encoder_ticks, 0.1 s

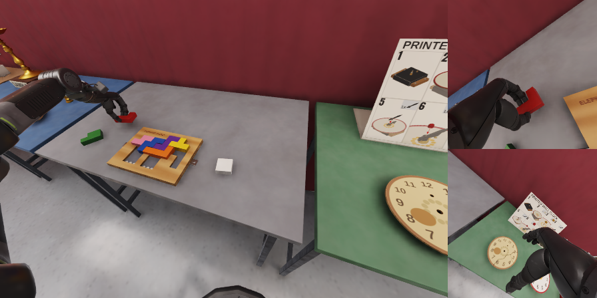R joints 31 113 32 115 -66 89 -145, 366 -343 1094, 0 0 -100, 100 0 0, 96, tips 15 -12 123, 21 106 124, 4 106 125, -13 107 122, -28 104 102. L joints 116 67 -106 50 103 -53 -10, 616 625 817, 0 0 -100, -99 -15 1, 19, tips 15 -29 124, 24 -63 125, 6 -63 125, -10 -40 57, -22 -41 52. Torso joints 129. Base. Head 17 33. Camera 204 28 1199, 63 25 -73, 29 -95 -7
2401,3338,2413,3355,1298,3065,401,96,15,-12,123,21,106,124,4,106,125,-13,107,122,-28,104,102,3371,2807,843,2622,3219,1448,1934,19,15,-29,124,24,-63,125,6,-63,125,-10,-40,57,-22,-41,52,129,0,0,2048,2245,2426

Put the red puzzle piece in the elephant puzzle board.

2401,3338,2413,3355,1298,3064,401,96,15,-12,123,21,106,124,4,106,125,-13,107,122,-28,104,102,3459,2863,795,2822,3030,1419,2240,5,17,-45,119,23,-54,122,6,-54,122,-10,-41,57,-21,-41,52,129,0,0,2048,2244,2426
